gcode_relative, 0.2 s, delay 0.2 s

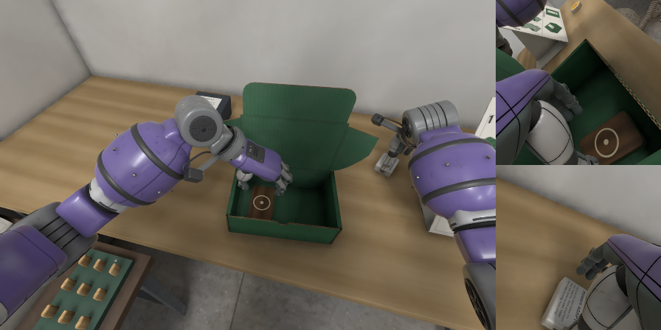R 678 -262 39, 0 -1 -100, 89 -45 0, 79, tips 15 0 125, 21 94 125, 4 95 125, -13 97 122. L 464 61 81, 17 0 -99, -12 99 -2, 58, tips 15 -11 124, 21 -84 125, 4 -84 125, -13 -80 121. Base. Camera 169 19 506, 63 16 -76, 24 -97 0

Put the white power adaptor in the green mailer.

T1 G91 G1 X0.2 Y0.2 Z-4.2 A0.0 B0.0 C0.0 S83.3
T2 G91 G1 X-5.0 Y38.0 Z13.6 A-0.2 B-0.9 C0.6 S68.1
